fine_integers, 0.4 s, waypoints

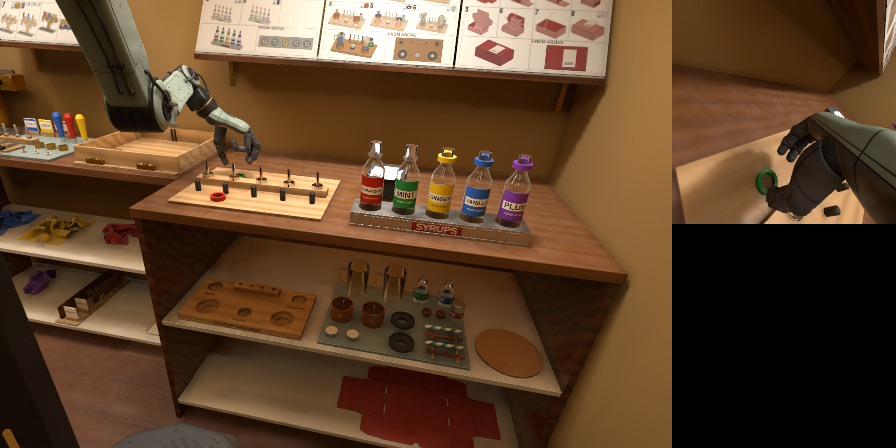R 557 385 76, 3 -1 -100, 91 -42 3, 52, tips 20 21 149, 31 92 150, 8 91 150, -13 48 80. Base. Camera -76 -617 439, 66 60 -45, 69 -72 4
55685,38486,7554,26279,16714,249,5166,1962,2085,14858,3113,9176,14982,845,9147,14993,-1347,4819,7968,0,0,0

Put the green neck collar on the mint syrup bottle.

55672,38361,2964,26280,16719,249,5133,1971,2062,14859,3110,9179,14979,842,9149,14990,-1344,4800,7963,18,-1,-1
